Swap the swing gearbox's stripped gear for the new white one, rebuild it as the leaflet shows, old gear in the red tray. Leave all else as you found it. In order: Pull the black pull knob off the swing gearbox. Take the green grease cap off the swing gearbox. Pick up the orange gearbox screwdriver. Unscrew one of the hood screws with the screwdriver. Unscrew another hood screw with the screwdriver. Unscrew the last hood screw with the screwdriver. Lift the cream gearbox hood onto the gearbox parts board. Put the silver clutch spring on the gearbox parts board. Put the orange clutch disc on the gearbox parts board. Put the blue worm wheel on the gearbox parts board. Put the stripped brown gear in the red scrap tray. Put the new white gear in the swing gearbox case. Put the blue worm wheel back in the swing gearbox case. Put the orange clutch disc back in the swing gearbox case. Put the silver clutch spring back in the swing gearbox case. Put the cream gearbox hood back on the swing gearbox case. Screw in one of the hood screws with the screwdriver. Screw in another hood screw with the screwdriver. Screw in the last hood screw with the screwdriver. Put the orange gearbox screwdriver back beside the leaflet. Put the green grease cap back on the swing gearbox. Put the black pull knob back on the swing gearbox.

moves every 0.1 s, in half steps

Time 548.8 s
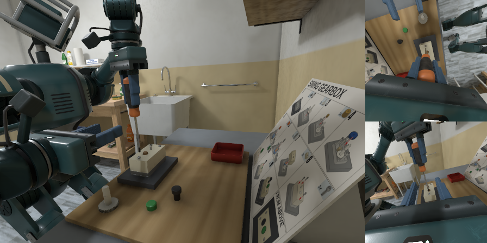C515 R459531340538500593593501462046e365519288 L466524367498600500444499583029e450476440

L509496517500612502500e517512511
L510498519500612502500e517512513
L510500519500612500500e517514513
L510500519500612500500e517512513
L512500521502612500500e517512515
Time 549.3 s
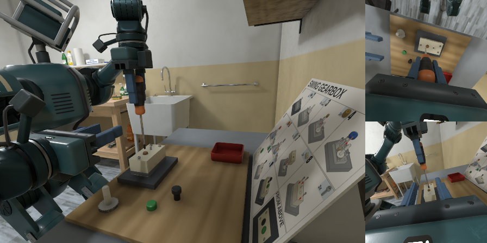C515 R459531340538500593593501462046e365519288 L469524372498600502545499589029e455479444

L514498523502610500500e517512517
L514500523500612500500e518514520
L516500521500612502500e516514519
L516500521500612502500e515512517
L514500519500612500500e514512519
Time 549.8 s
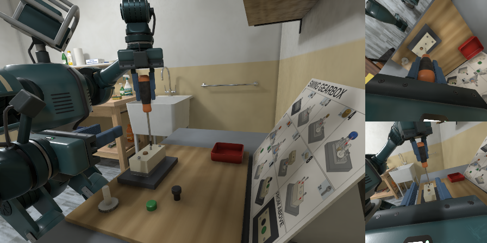C515 R459531340538500593593501462046e365519288 L473524378500600502600500503029e460483449

L514500519500612500500e514514519
L514500519500610500500e515516517
L513500517500612500500e513514517
L513500515500612500500e511512515
L511500513500612500500e509510513
